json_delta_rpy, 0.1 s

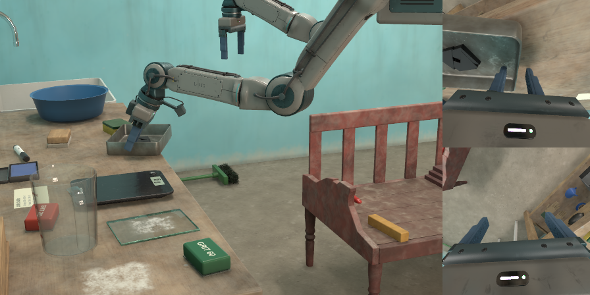R 725 -240 204, 0 0 -100, 0 100 0, 110. L 754 321 35, 41 17 -90, -37 93 0, 36. Camera -268 1688 524, 46 -84 -29, -88 -47 -3

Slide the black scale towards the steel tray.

{"left": {"position": {"x": -5.8, "y": 2.2, "z": 11.5}, "rotation": {"roll": 0.0, "pitch": 0.7, "yaw": -0.5}, "grip": 0.69}}
